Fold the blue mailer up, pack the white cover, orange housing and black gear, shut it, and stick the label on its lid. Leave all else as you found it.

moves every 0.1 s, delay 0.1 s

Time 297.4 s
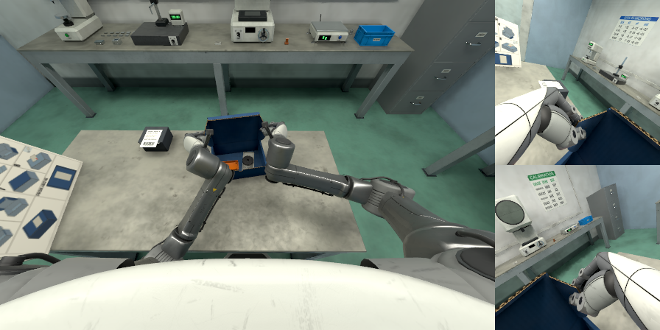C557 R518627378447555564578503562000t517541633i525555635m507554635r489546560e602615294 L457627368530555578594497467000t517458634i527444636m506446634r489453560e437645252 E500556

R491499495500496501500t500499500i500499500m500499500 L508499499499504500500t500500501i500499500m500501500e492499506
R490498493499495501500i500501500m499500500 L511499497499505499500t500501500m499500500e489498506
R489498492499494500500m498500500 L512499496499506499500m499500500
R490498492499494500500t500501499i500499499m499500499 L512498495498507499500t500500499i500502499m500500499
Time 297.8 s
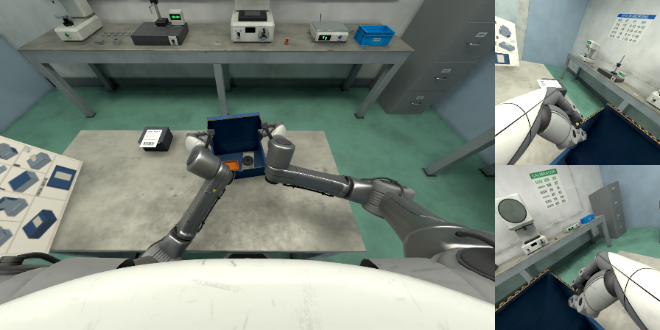C557 R516626376445556562576504565003t516538634i526559636m508556636r489546560e602615294 L460626367533555577593496463003t517461635i527439637m506443635r489453560e434645252 E500556

R491498491499494501500t500501499i499498498m500500498 L511498495498507499500t500499499i499503499
R492498492499492501500t500498499i499500498m499502498r500500501 L510499496499509499500t500501499i498501498m500497499
R492499494499487501500t499496499i499505498m499509497r500498505 L507499497500513499500t500504499i498497497m500492499r500502505
R493499495499483502500t499492500i499506498m499513498r500497507 L506499498500516499500t499507499i498495496m500487499r500503507
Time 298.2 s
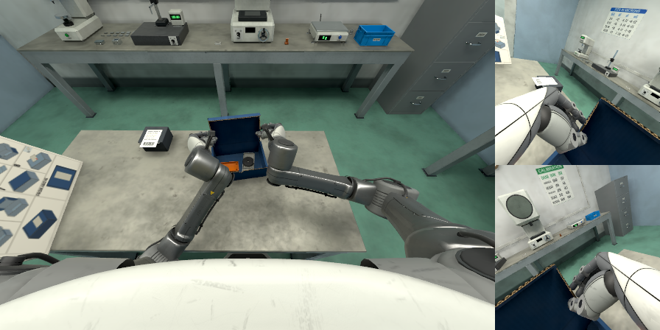C557 R514626373439556556570505571013t516534634i526567637m507560635r489546560e603614293 L464626365541556572589494455014t516465635i528431638m506440635r489453561e433644252 E500556

R494499496500482502500t498489500i499507497m500515500r500497507 L505500498500518498500t498510498i498493495m500487500r500503507
R495499497500483502500t498486500i499508497m500512501r500499506e522482500 L505500498500518498500t498513498i497494495m500489500r500501506e467494502
R495499498500483502500i500510497m500509501r500500504 L504499499500517498500t498511500i498492497m500490501e466492504
R495499499500483501500t499496500i500508498 L504499501500517499500t499506501i498494499r500500503e468491506
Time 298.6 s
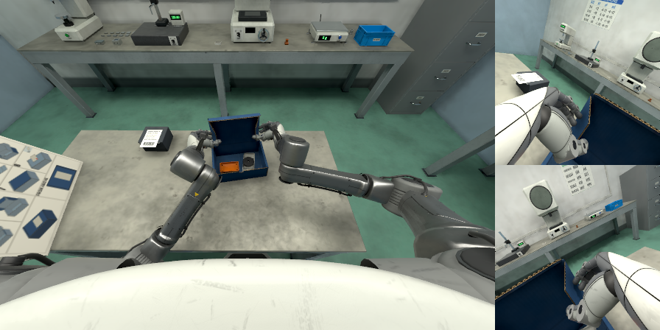C557 R512626372428555542554507584037t514523634i525578634m507575635r489543568e612608292 L466626364556555562577493437036t514475633i525420633m506426634r489457568e422643251 E500556

R495500500500483501500t500501500i501503499r500500501 L504499502500517499500t500500501i500497500e468489507
R496499500500487501500i501499501r500500501 L503500501500513499500i500501501e475491506
R498498499500494501500i501497502 Li500503501
Ri501496502 Li500504502
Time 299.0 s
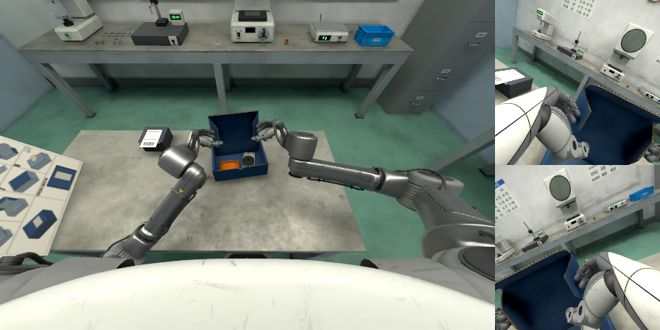C557 R510626371419554524533508594047t514520634i525587633m507580635r489543571e619601293 L468626364569554547561492421047t514479634i524414633m507419635r489457571e410639253 E500556

Ri501495501 Li501504502
R508499500500498500500i501495501 L493499498500503499500i501504502
R521500503500494500500 L479499496500506499500i501504501
R531500506500490501500i500497501 L468500496500509499500i501503501e452480492
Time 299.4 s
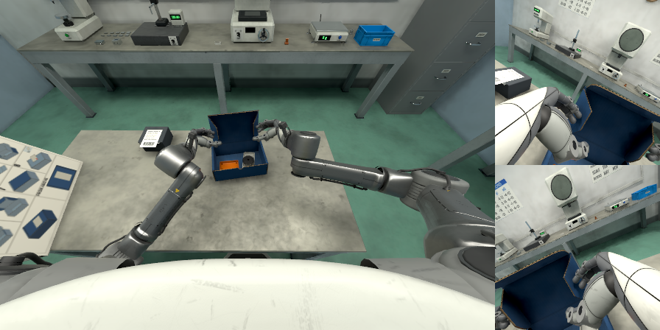C557 R512626371418553521530508595044t514520634i526581635m507580635r489543571e620600292 L466626364571553545558491419044t514479634i524418635m507419635r489457571e407639252 E500556

R533500509500488501500 L464500498500511499500i502502500
R533499511499488501500i499500500 L463500499501513499500
R534500511499487501500 L463500499501513499500i500499500
R530500511500486502500 L468500501500514497500
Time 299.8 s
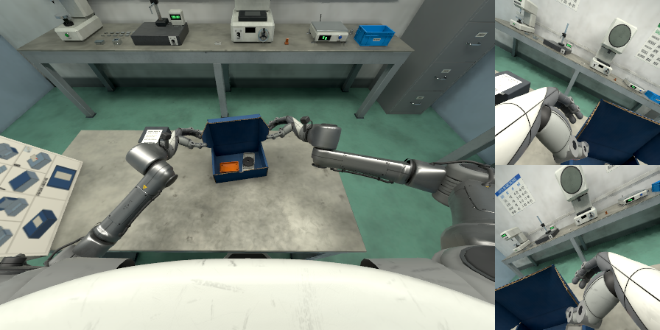C557 R524626374415552509516509598043t514520634i526579636m507580635r489543571e631588290 L454626363578552535545491411043t514479634i526421635m507419635r489457571e386628249 E500556

R521500513499484504500i500501500 L477500505500516495500
R511499515498483507500 L485499511501517493500
R503499518498484508500 L493500516501517492500
R498499516498486507500e477483532 L497500516500515492500
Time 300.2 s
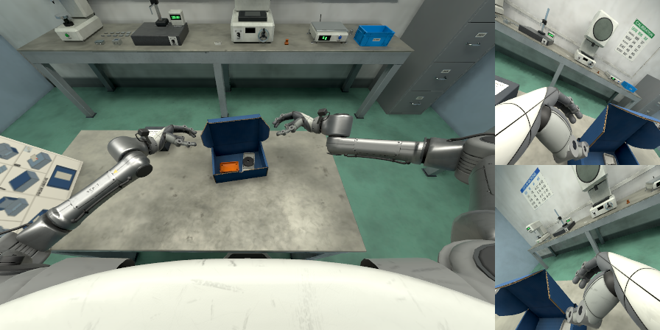C557 R533626380412544485489511599044t514520634i525581635m507580635r489543571e632572297 L444626365588545513520489403044t514479634i525419636m507419635r489457571e366607253 E500556

R497498512498488505500 L495500513500511494500
R497499508498490505500 L495499510500508496500
R497499507499490505500 L498497509500509496500
R495500510499488506500 L502498512500512494500
